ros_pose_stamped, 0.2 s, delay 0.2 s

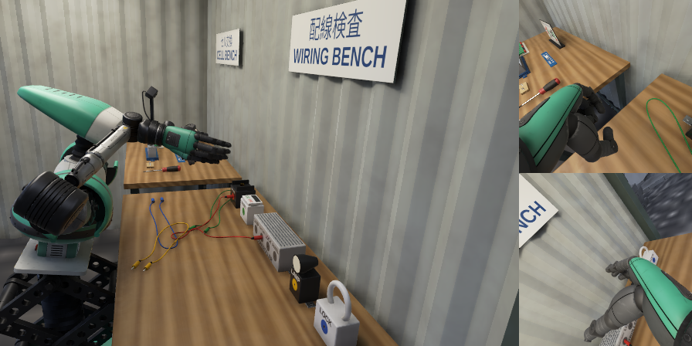R 445 -236 406, 92 34 -21, 33 -94 -8, 96, tips 15 -12 123, 21 106 124, 4 106 125, -13 107 122, -28 104 102. L 487 408 152, 37 -15 -91, -37 -93 0, 14, tips 17 -27 106, 17 -68 108, 7 -44 74, -10 -40 66, -22 -39 59. Base. Camera 242 -1192 625, 32 90 -30, 95 -32 5
right_pose: {position: {x: 0.4449, y: -0.2357, z: 0.4060}, orientation: {x: -0.771, y: -0.106, z: -0.613, w: 0.136}}
right_gripper: {position: 0.0960}
right_thumb: {thumb_x: 0.0149, thumb_y: -0.0120, thumb_z: 0.1231}
right_index: {index_x: 0.0211, index_y: 0.1056, index_z: 0.1242}
right_middle: {middle_x: 0.0039, middle_y: 0.1063, middle_z: 0.1253}
right_ring: {ring_x: -0.0125, ring_y: 0.1067, ring_z: 0.1216}
right_little: {little_x: -0.0281, little_y: 0.1044, little_z: 0.1022}
left_pose: {position: {x: 0.4873, y: 0.4084, z: 0.1519}, orientation: {x: 0.961, y: -0.186, z: 0.203, w: 0.039}}
left_gripper: {position: 0.0143}
left_thumb: {thumb_x: 0.0174, thumb_y: -0.0266, thumb_z: 0.1062}
left_index: {index_x: 0.0174, index_y: -0.0680, index_z: 0.1081}
left_middle: {middle_x: 0.0066, middle_y: -0.0438, middle_z: 0.0742}
left_ring: {ring_x: -0.0100, ring_y: -0.0400, ring_z: 0.0657}
left_little: {little_x: -0.0217, little_y: -0.0385, little_z: 0.0591}
base: {forward: 0.0000, left: 0.0000, turn_left: 0.000}

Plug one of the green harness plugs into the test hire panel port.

right_pose: {position: {x: 0.4449, y: -0.2360, z: 0.4059}, orientation: {x: -0.771, y: -0.106, z: -0.613, w: 0.137}}
left_pose: {position: {x: 0.4871, y: 0.3064, z: 0.1355}, orientation: {x: 0.888, y: -0.407, z: 0.194, w: 0.089}}
left_thumb: {thumb_x: 0.0173, thumb_y: -0.0265, thumb_z: 0.1062}
left_index: {index_x: 0.0171, index_y: -0.0683, index_z: 0.1079}
left_middle: {middle_x: 0.0066, middle_y: -0.0438, middle_z: 0.0743}
left_ring: {ring_x: -0.0100, ring_y: -0.0400, ring_z: 0.0653}
left_little: {little_x: -0.0214, little_y: -0.0384, little_z: 0.0591}
